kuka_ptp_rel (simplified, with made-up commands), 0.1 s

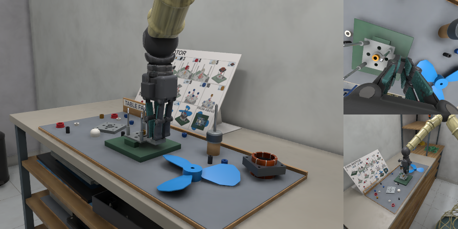R joints 137 32 29 110 -56 -54 58, 699 -218 77, 0 0 -100, -22 -97 0, 13. Torso joints 518. Camera 52 -647 326, 83 50 -26, 52 -85 3

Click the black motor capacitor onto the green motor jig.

PTP_REL {A1 -0.06, A2 0.04, A3 -0.06, A4 -0.07, A5 -0.02, A6 0.03, A7 -0.10}
GRIP(7.0)
